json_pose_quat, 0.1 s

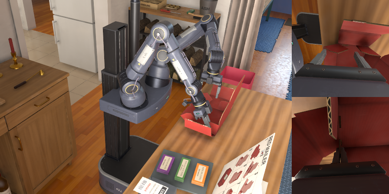R 512 -152 48, 48 1 -87, -1 100 0, 2. L 423 78 91, 0 -10 -99, 100 1 0, 92. Base. Camera 783 -1352 990, -39 74 -55, 87 49 3
{"right": {"position": [0.512, -0.152, 0.048], "rotation": [0.250, -0.003, 0.968, 0.002], "gripper": 0.002}, "left": {"position": [0.423, 0.078, 0.091], "rotation": [0.037, 0.704, 0.708, -0.036], "gripper": 0.092}, "base": [0.000, 0.000, 0.000]}

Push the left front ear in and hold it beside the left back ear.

{"right": {"position": [0.513, -0.151, 0.040], "rotation": [0.240, -0.006, 0.971, 0.002], "gripper": 0.000}, "left": {"position": [0.424, 0.078, 0.090]}}
